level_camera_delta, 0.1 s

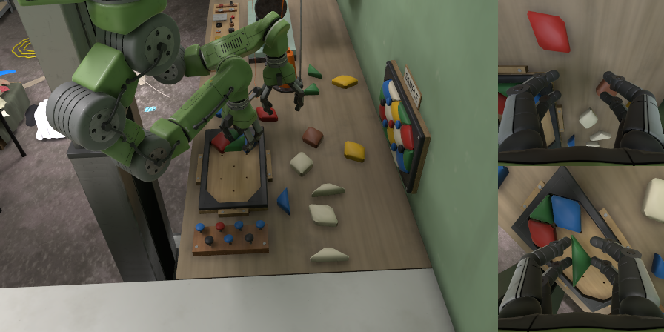R -72 833 1017, 1 98 21, 79 12 -60, 27, tips 18 -22 147, 18 22 147, -18 22 147, -18 -22 147. L 52 834 1169, 10 100 0, 99 -10 2, 66, tips 18 41 147, 18 -41 147, -18 -41 147, -18 41 146. Base. Camera 1704, -4 68 73, 100 6 0

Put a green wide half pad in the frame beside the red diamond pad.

R459501517509466493501t500500500i500500500m500496499r500504499 L500500500500500500501t500500500i500500500m500500500r500500500 B500500500
